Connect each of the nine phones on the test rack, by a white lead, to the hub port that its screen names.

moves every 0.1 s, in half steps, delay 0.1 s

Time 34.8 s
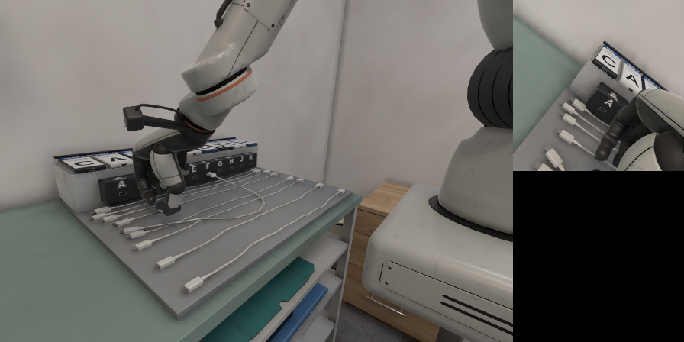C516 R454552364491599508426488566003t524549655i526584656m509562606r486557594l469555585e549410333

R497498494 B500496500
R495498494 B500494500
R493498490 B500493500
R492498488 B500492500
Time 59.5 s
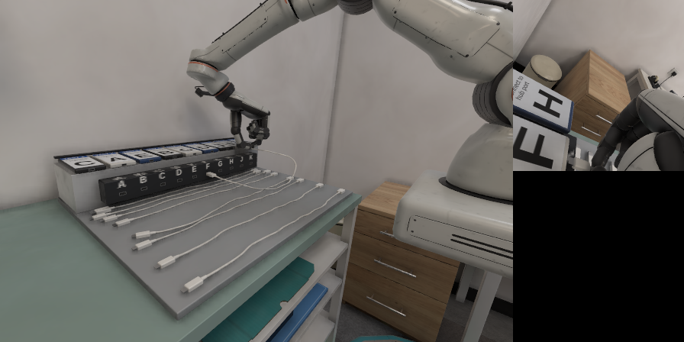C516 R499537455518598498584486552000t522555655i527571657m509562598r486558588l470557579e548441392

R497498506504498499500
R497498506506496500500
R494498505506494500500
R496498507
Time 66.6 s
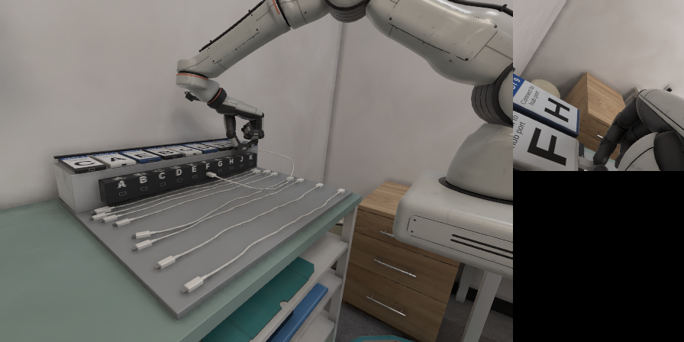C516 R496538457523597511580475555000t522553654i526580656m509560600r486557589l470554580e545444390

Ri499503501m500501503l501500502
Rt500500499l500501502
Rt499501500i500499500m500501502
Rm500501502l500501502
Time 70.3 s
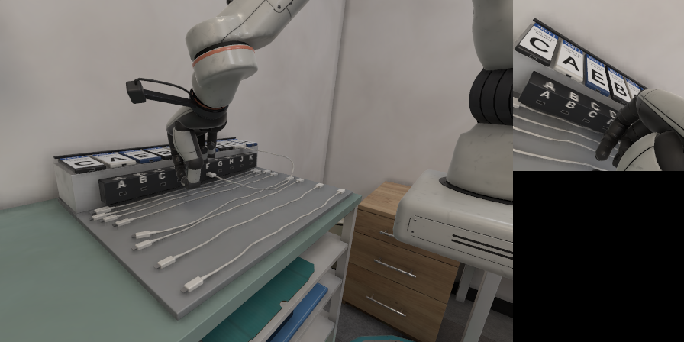C516 R460544376495599513445486582004t524548655i526585657m509561605r486557593l470555584e563418353

R435522468494464503500
R446526477496468501500
R462526489497476503500
R479518498498486504500
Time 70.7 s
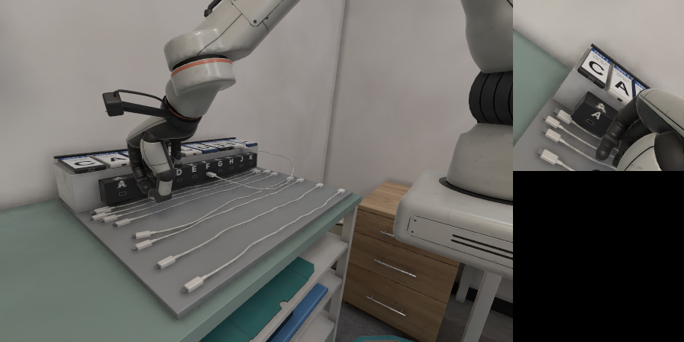C516 R447549369493599509428488568004t524548655i526585657m509561605r486557593l470555584e558421353

R493506504498494504500
R498500504
hold
hold
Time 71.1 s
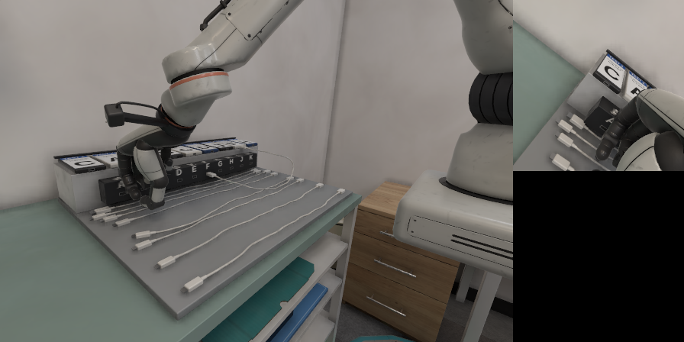C516 R444551369491599508423488563004t524548655i526585657m509561605r486557593l470555584e556423354

hold
R501500499
R497508494500500500500
R493518487
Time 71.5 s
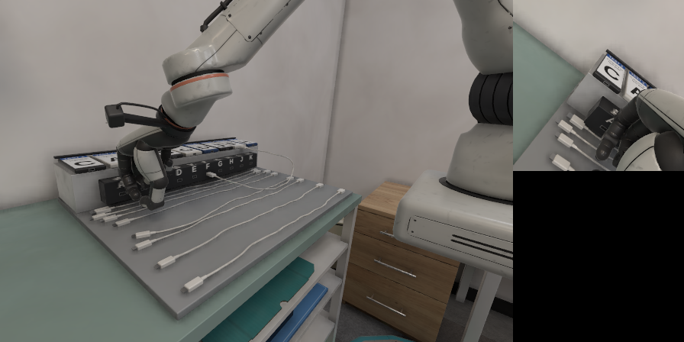C516 R444552368491599508424488563004t524548655i526585657m509561605r486557593l470555584e555424353

R491528484
R491532484
R495532491
R499522496
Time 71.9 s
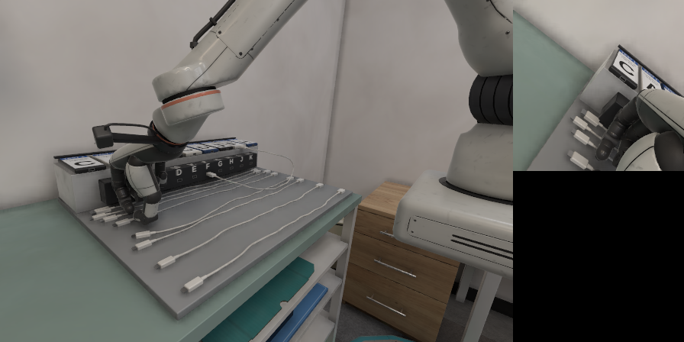C516 R442559365491599508424488563004t524548655i526585657m509561605r486557593l470555584e551427352

R503514500
R504518502500498500500t501500501
R503516503
Ri500497500
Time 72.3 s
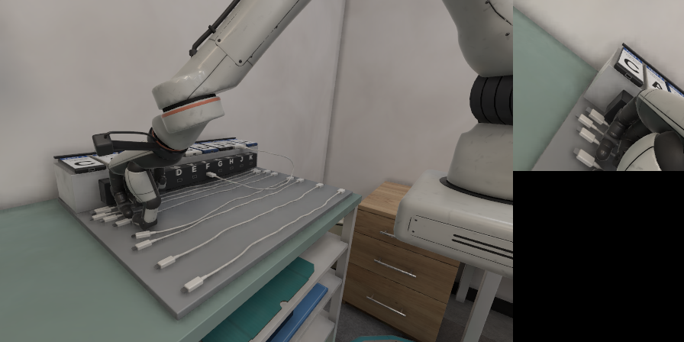C516 R441560365491599508423488563003t523549653i526585657m509561605r486557593l470555584e550429352

Rt501502502i500495500
R503516503
Ri500495500
Ri501495500
Ri501495500
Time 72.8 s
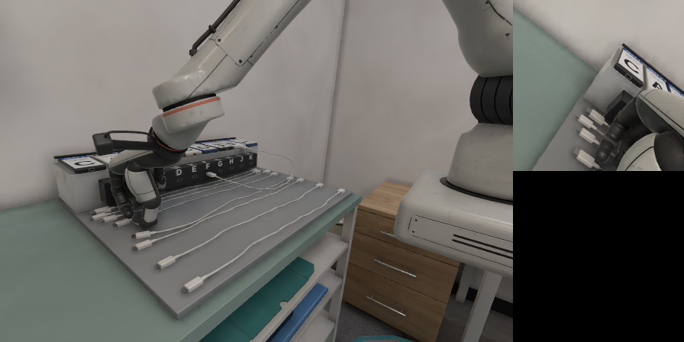C516 R441560365490599507423488563000t523550653i526581657m509561605r486557593l470555584e550429352

Rt502498502i501495500
Ri500495500
Rt501498501i500495500
Ri500495500
Rt502507499i501494497m500501498r500500499l500500499
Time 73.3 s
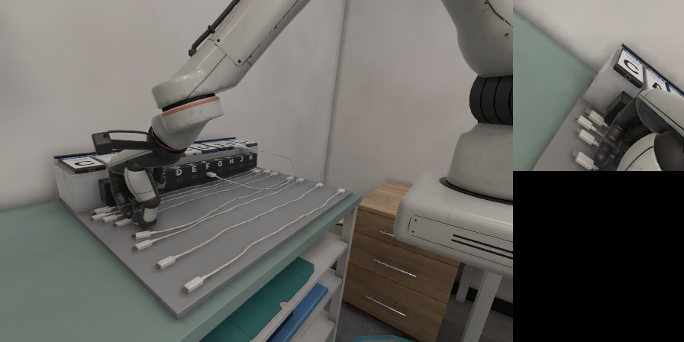C516 R441560365490599507423488563000t523548653i526578657m509561605r486557593l470555584e550429352

Rt503514496i503487493m500500496r500500496l501501496
Rt504520492i504482489m500499495
Rt503516494m500500495r500500496l501501496
Rt503516495i502487493m500500495r500500496l501501496
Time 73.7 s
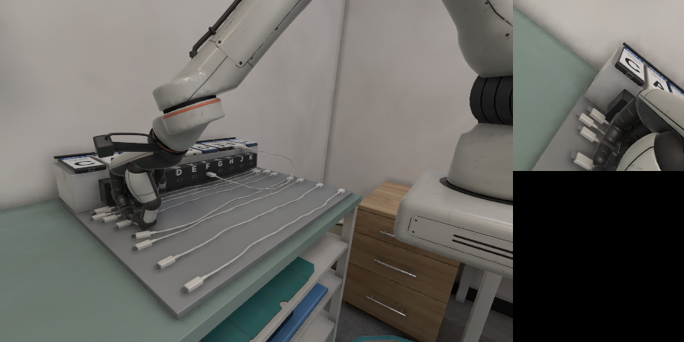C516 R441561365491599508423488563000t524553651i527572654m509561600r486557589l470556580e550429352

Rm500500495r500500496
R501512504t503516494m500500496r499501496l500501497
Ri503486492m500500496r499501496l500501497
R501512504t503517493m500500496r499501496l500501497
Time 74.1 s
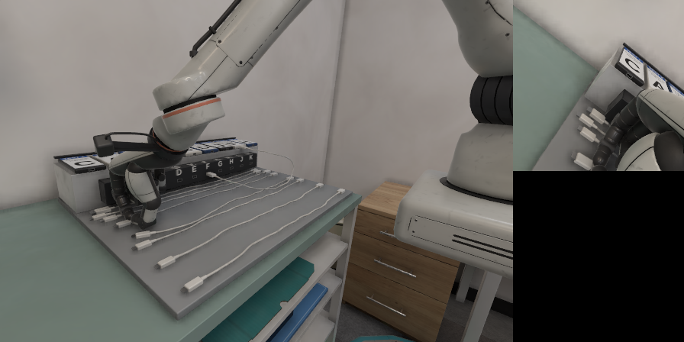C516 R441560364491599507423488563000t524554652i527572654m509561595r486558584l470558576e550429352

R501504504m500500496r500501496l500501497
R501494504
R503482503t503517493i503485491m500502498r500502498l500501498
R504472502t503516493i503485491m500502498
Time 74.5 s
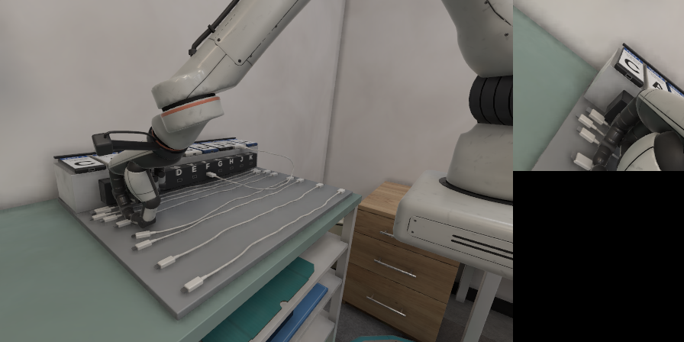C516 R441559365491599508423488563000t523555653i527572656m510562591r486559581l469559573e551428352

R507464499t503512495i503488494m500502498r499502498l500501498
R506462497t502508497i501492496m500502498
R504474499r499502498
Rt502509496i502492495r500501499
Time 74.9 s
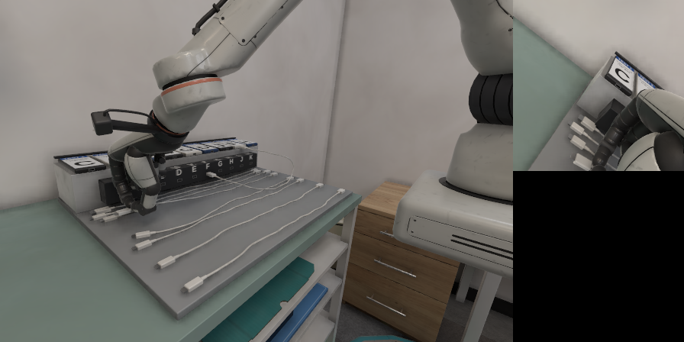C516 R442552365491599508423488563000t523555654i527572656m510565588r485561579l469560571e554425352

R503500500t502510496i502491495m500499501r500501500l501500501
Rt502509496
hold
Rt502509496
R501498499500502500500
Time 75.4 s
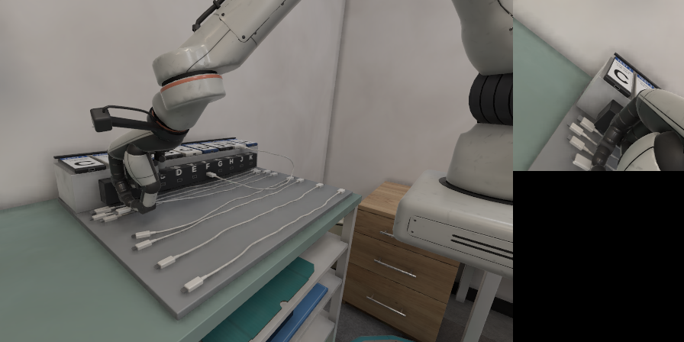C516 R442553364491599508423488563000t524555655i527572657m510564589r486561579l469560572e554425352

R496496496500506500500
R489494488500512500500
R482492478501520499500
R478488471501526499500t502511495i501489493
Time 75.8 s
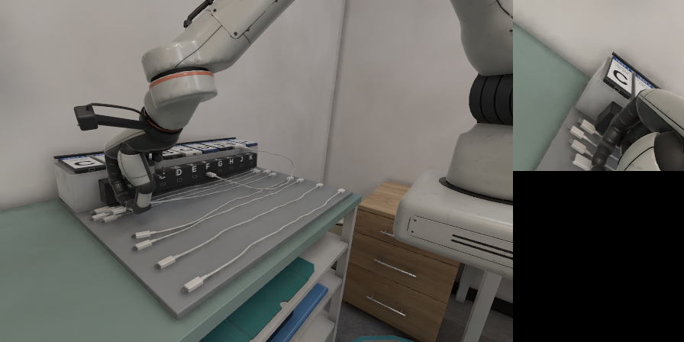C516 R440552363492599508427488568000t524555655i527572657m510564589r486561579l469560572e553426351

R478484471501532499500t502513494i502487492
R487480480500534497500t503515493i503486491
R499476496500536497500t504517491i504484489
R512476516500536497500t504519490i504482488
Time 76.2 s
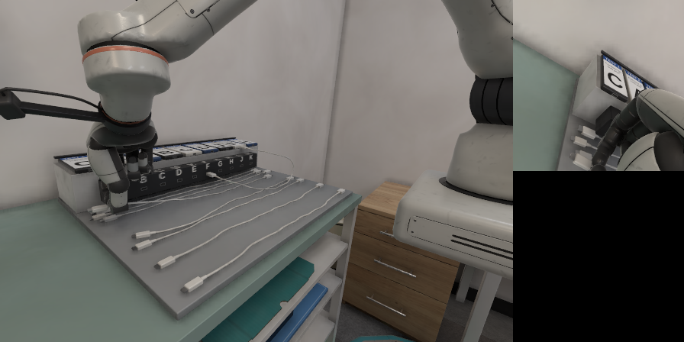C516 R437548358496599510449489585000t523556655i527572657m510564589r486561579l469560572e547433345

R523480533500536497500t504519489i504481487
R530484543500536497500
R534488548500536497500
R535490549499536496500
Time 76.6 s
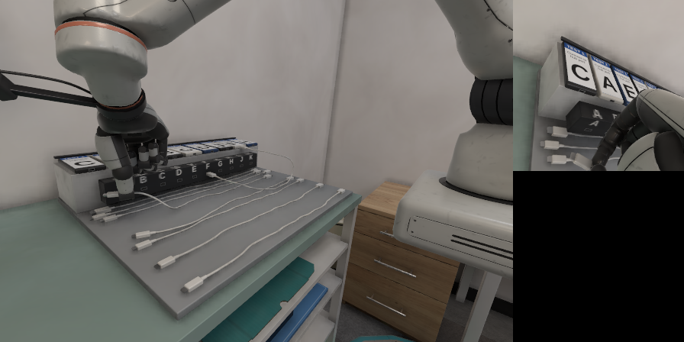C516 R442545365500600510471490595000t523556655i527572657m510564589r486561579l469560572e546435345

R535490552499538496500
R535490552500536497500
R537490551500536497500
R538490552500538497500
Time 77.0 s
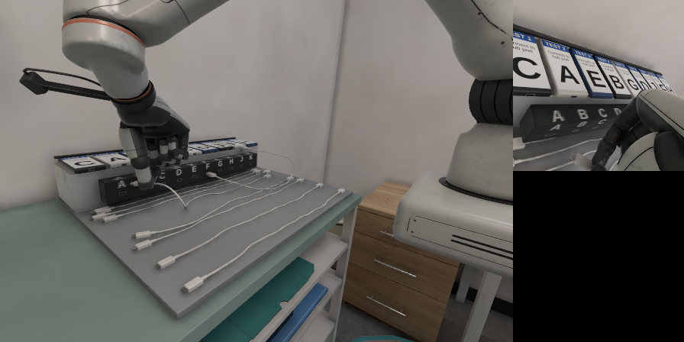C516 R449543375504600508498492600000t523556655i527572657m510564589r486561579l469560572e545435349

R538490552499538496500
R535490552499536496500t504517491i504483489
R536488554500536497500t503515492i503485490m500500501r500500501l501499501
R536490554500536497500t503512494i503488492m499500502r500499502l501499502
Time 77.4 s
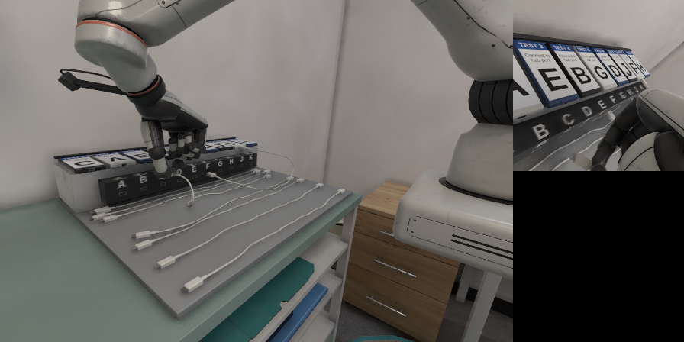C516 R458541387508600505529493595000t523556655i527572657m510564589r486561579l469560572e543437356

R536490554497538497500t502509495i502491494m499499504r500499503l501498503
R538490552497538497500t502506497i501493496m500499505r500498503l501498503
R538490552499536499500t502504498i501495497m500499506r500498504l501498504
R538490552499536499500m500500505r500499504l501499504
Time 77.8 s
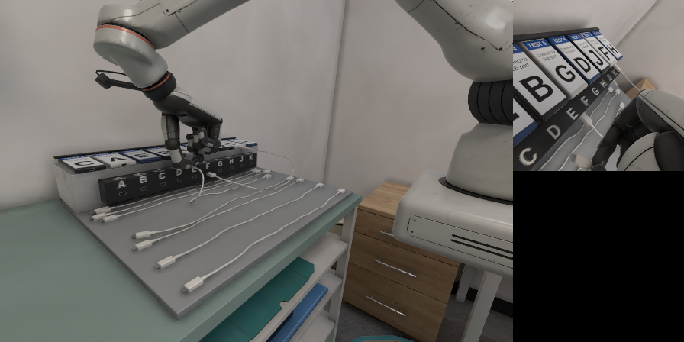C516 R466539398509600500555495584000t523555655i527572657m509562594r486559584l470557576e542438363

R535490552499536499500t502505498m500500505r500499504l501499504
R531492551497534497500t502506498
R520494550497526497500t502506497i501494496m500500502
R507496548500518497500t502507497i501493496
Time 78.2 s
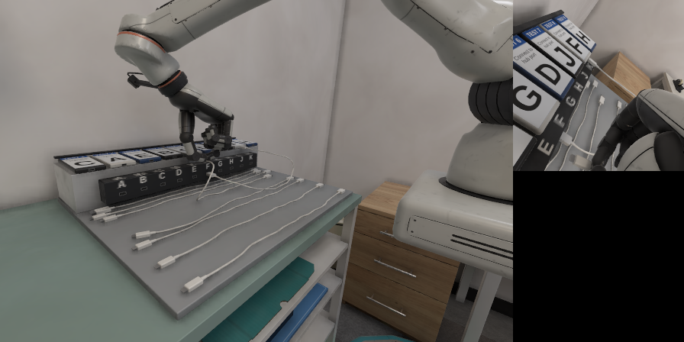C516 R471538407509599496572496569000t523555655i527572657m509562599r486558588l470556580e542439368

R494500544501512499500m500500499r500500499l500501499
R488502534500506500500t503508496i502492495
R489502524
R494500514t503509496i502491495m500500499r500500499
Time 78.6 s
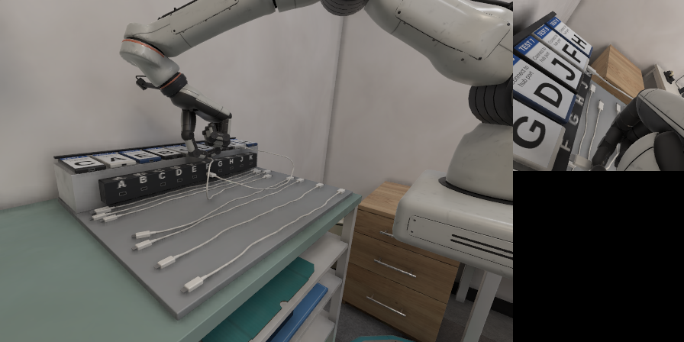C516 R469538416510599495577495563000t523555655i527572657m509562598r486558587l470557579e538447375

Rt502510495i501490494r500501499l501500499
R501498501m500501497r500501497l500501498
Rm500500496r500501496l500501497
Rm500500496l500501497
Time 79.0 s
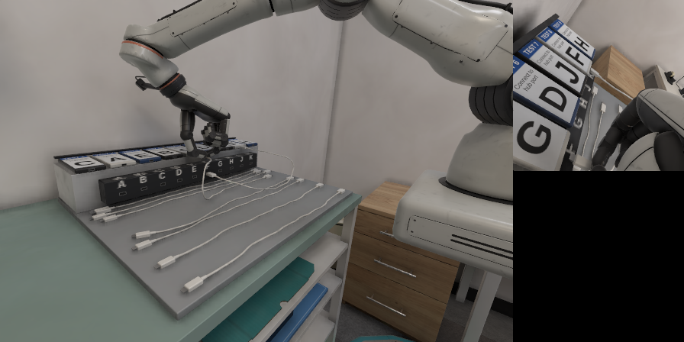C516 R469538417510599495577495563000t523555655i527572657m510563595r486559584l469558577e538447375

Rm500500496r499501496l500501497
R500496500m499501497l500501497
R497494500
R497494500m500501498r500502498
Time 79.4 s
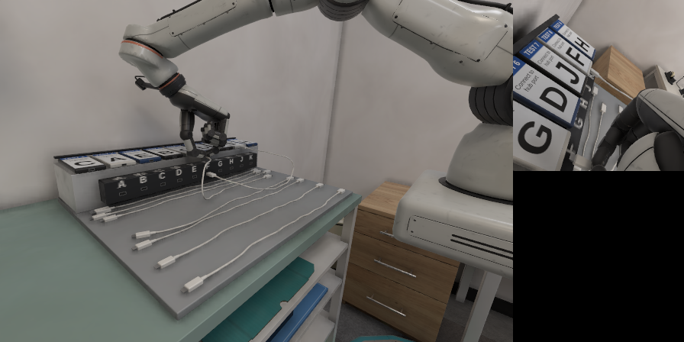C516 R468538417510599495577495563000t523555655i527572657m509563591r485560581l469559573e538448375

R499494501
R497496506
R496498507
R496498507
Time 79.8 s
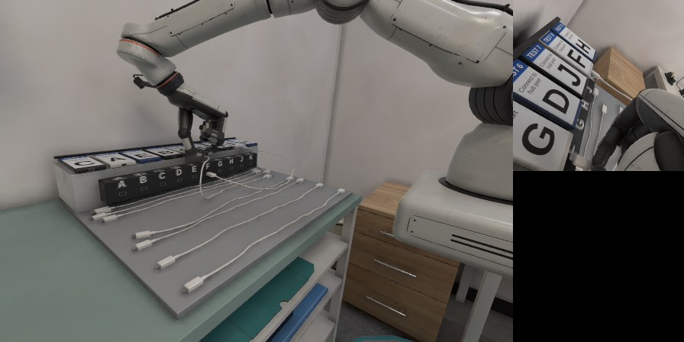C516 R467537418510599495577495563000t523555655i527572657m510564590r486561580l469559573e537449375

R496498507503498503500
R498500507505494506500t503508496i502492495
R498502507507492510500t502505498i501495497m500499502r500499502l501500502
R498500507505494509500m499499505r500498504l501499504
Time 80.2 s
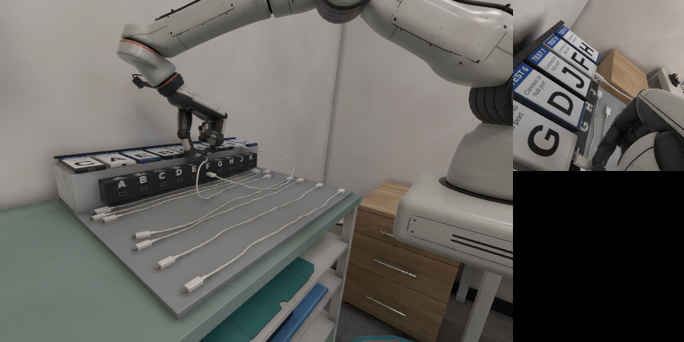C516 R466538419507600498576496565000t523555655i527572657m510564590r486561580l469559573e537448375

R497498508504496507500m499499507r500498506l501498505
R493498510m500499506r500498505l501498504
R491496511m500500505r500499504l501499503
R490496512t503506497
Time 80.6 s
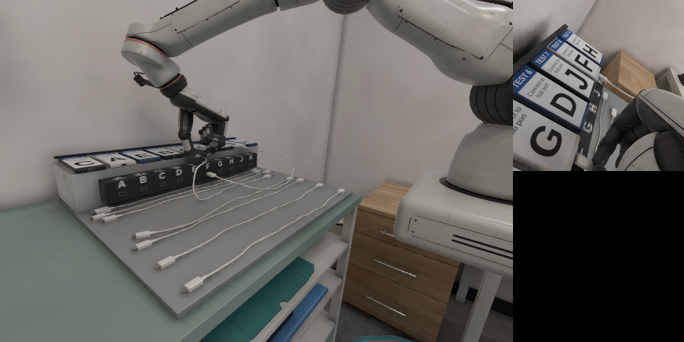C516 R465538420503600500574497567000t522556655i527573658m509562597r486558586l469557578e539445374

R490496512i502492496
Rt503507497i502492495
hold
Rt503508496i501490494m500500499r500500499
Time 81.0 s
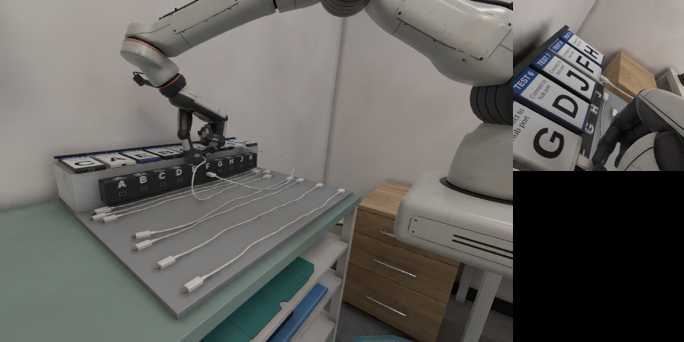C516 R465538420503600500574497567000t522556655i527574658m509562599r486559587l470557579e538446374

hold
R497498508
R500498506t504509495i502488493m500500499r500500499l500500499
R503498503t504508495i502489493
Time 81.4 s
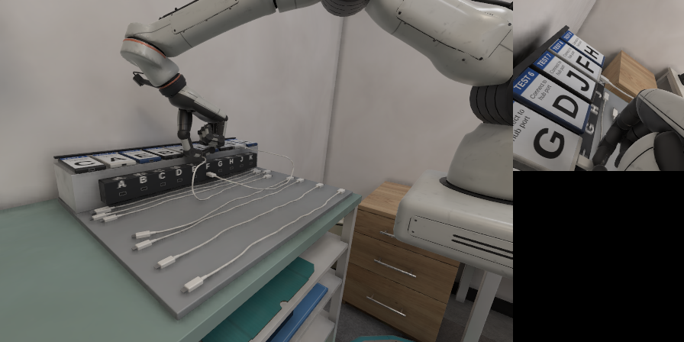C516 R465538420503600500574497567000t522556655i526574658m509562597r486559587l470557579e539445374

Rt503503497i501497496m500500502r500499502l501500501
Rt503497499i500506498m500500503r500498504l501498504
Rt503493500i499511499m499502505r500497505l501499506
Rt503492501i499512501m499500503r500499504l500499504
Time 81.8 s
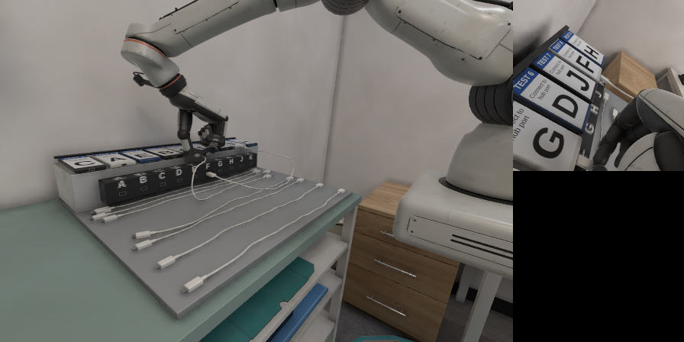C516 R465538420503600500574497567000t523553654i526578655m509563600r486556590l470555582e539445374

Rt503494501i499508501m500500503r500500503
R501496501t503495501i499502501m500500502l500500501
Rt502497501m500500502r500501502
Rt500501500m500499502
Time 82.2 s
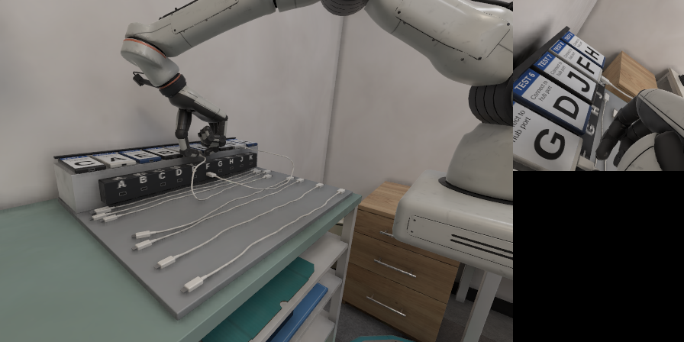C516 R465538420503600500574497567007t525546655i525586657m509563604r486557593l470555585e539445374

Rt499502500m500499502
hold
R504494499
R504490499
R506482497
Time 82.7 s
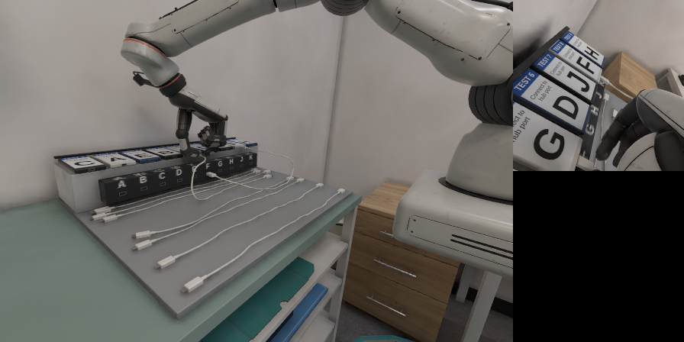C516 R465537420503600500574497567004t524548655i525586657m509562605r486557594l470555585e539445374

R510476493
R519468488
R525470482t500504500i501495500
R530482480503500500500i501494500
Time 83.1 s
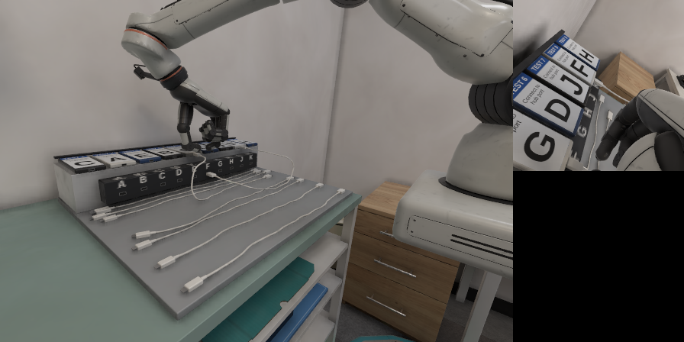C516 R467532418503600500574498567004t524548655i525586657m509562605r486557594l470555585e543439373

R543494473503498500500t500504500
R564498460504496502500t500503500i501494500
R582498453507496504500t500503500i501494500
R592500461507496504500t500504500i500494500
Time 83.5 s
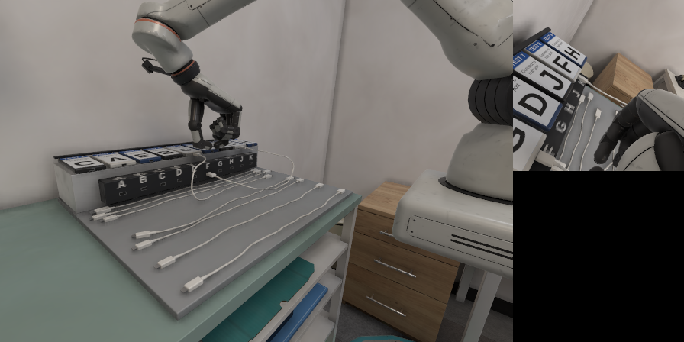C516 R478531411501600504573497569000t525553655i526578657m509562605r486557594l470555585e553426367

R595504482507496504500t500504499
R597512516508494503500t500505499
R595518543508494503500t500502499i501496498r500500499
R587524561507496504500t501507496i502492495m500500496r500500496l501501497
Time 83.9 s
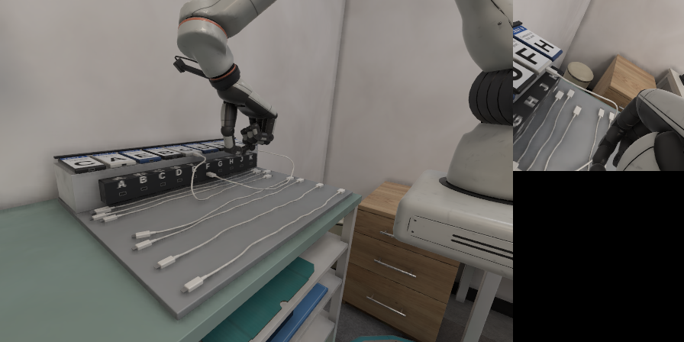C516 R498534410496599510570496572000t524557655i526575658m509562605r486557594l470555585e568414366

R573526572507496504500t501502498i501496497m500500495l502501496
R557532587508496503500t500501499i500498499r500500496l501501496
R539538595508496503500m500500495r500500496l500500496
R528542591508496503500m500500496r500501496l500500497
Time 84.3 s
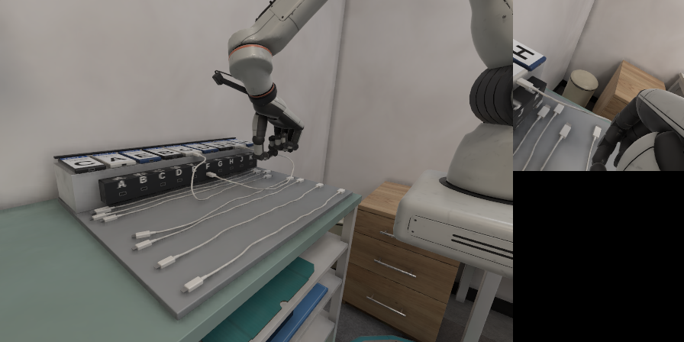C516 R512541427491599515567495574000t524556654i527574657m509562600r486557589l470556581e574411371

R521544579510496505500l500501498
R512536554i501497498r499502499
R505526531506498503500t501509495i502490494
R501512516t502517491i503483489m500501498r499501498l500500499
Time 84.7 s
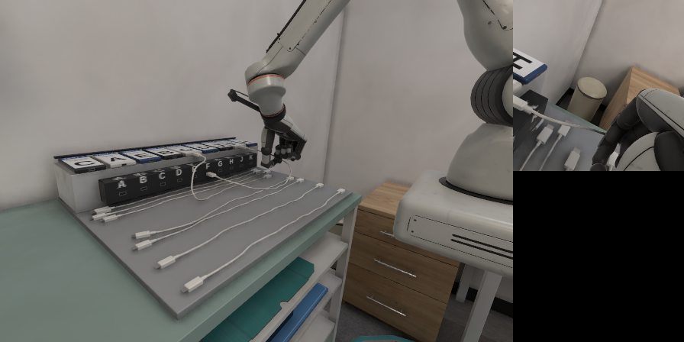C516 R516549441488598518565494576000t524556654i527574657m509562597r486558586l470557578e571414376

R501502504t503519490i504482488m500501496r500501496l500501497
Rm500500496
Ri503483489m500500496r500501496l501501497
Rm500501497r500501497l500501497
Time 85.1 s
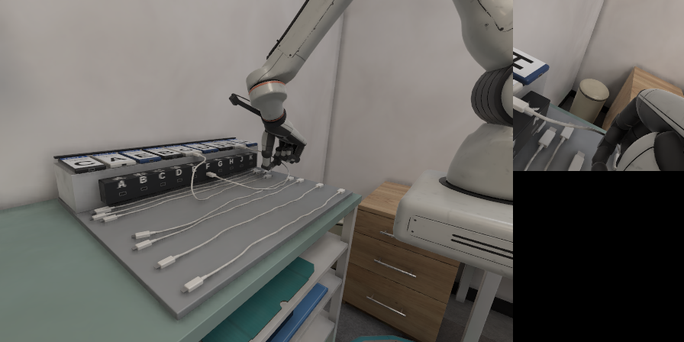C516 R516550443488597519565493576000t524558653i527572656m509562593r486559583l469558575e570414376

R497500506m500501497
R487502515m500501498r499502498
R478508526
R469516534
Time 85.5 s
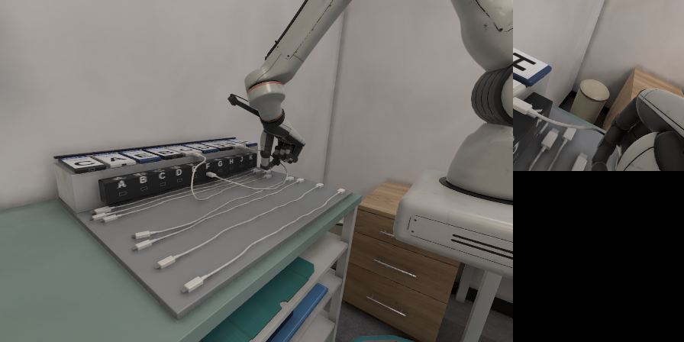C516 R514551445488597519565493576000t524558653i527572656m509564589r486561580l469559573e568416378

R471526533
R481532521
R493532510
R501524501
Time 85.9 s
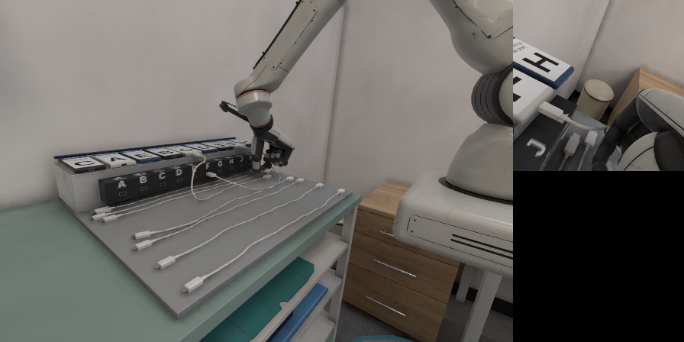C516 R508557451488597519565493576000t524558653i527572656m509564589r485561580l469559572e561422382

R509512492
R516504479
R521500475
R519496474
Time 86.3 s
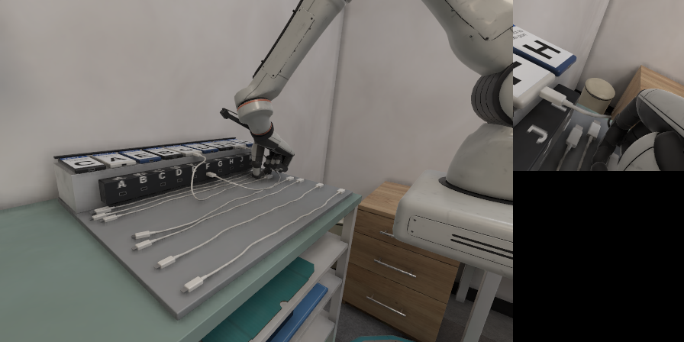C516 R510560448488597520565493576000t524558653i527572656m509564589r485561580l469559572e561422381

R516490479
R507478490t503515492i503485490
R501468499t503517491i503483489
R500466500r500500499
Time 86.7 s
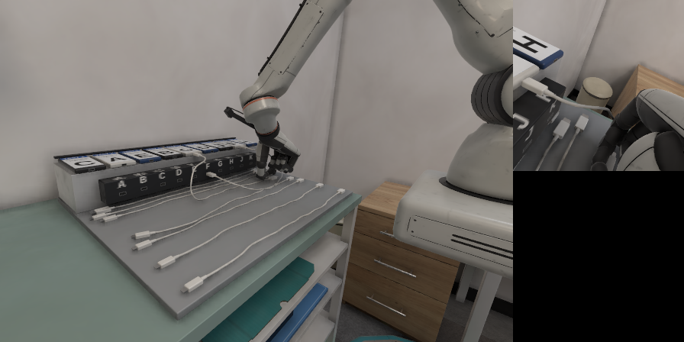C516 R512557445487597520565493576000t524558653i527572656m509564589r485561580l469559572e565419379

R503474500i503483489
R503486500
hold
hold
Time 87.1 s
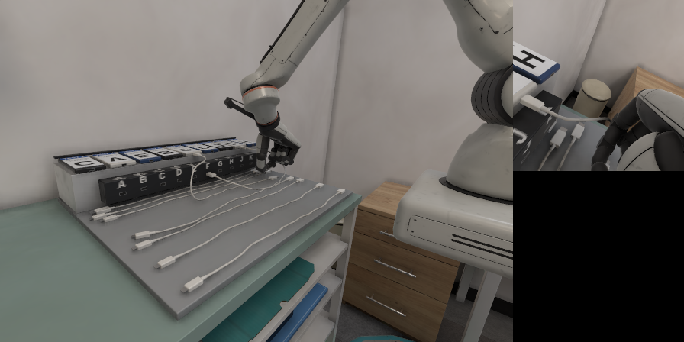C516 R512553445488597519565493576000t524558653i527572656m509564589r485561579l469559572e567417378

R501498499500506500500
R500498497499512499500t503512494i502489492m500499503r500499502l501499502
R497498497500520497500t502501498i500501497m500498510r500497508l502496504
R497498497499530496500t500492501i498511500m500500510r500499509l501497510
